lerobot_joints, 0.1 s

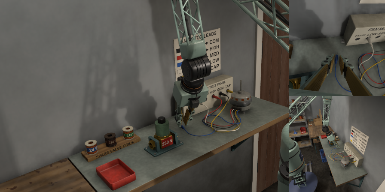R joints -8 47 143 19 -39 6, 656 20 41, 47 -14 -87, -28 -96 0, 22. Torso joints 230. Base. Camera -372 822 697, 80 -48 -37, -54 -83 -10
{"j1.pos": -8.1, "j2.pos": 47.2, "j3.pos": 142.6, "j4.pos": 19.1, "j5.pos": -38.5, "j6.pos": 6.2, "grip.pos": 12, "t1.pos": 230.4, "forward.pos": 0.0, "left.pos": 0.0, "turn_left.pos": 0.0}

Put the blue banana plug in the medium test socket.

{"j1.pos": -8.1, "j2.pos": 48.6, "j3.pos": 142.6, "j4.pos": 18.6, "j5.pos": -39.8, "j6.pos": 6.9, "grip.pos": 12, "t1.pos": 230.5, "forward.pos": 0.0, "left.pos": 0.0, "turn_left.pos": 0.0}
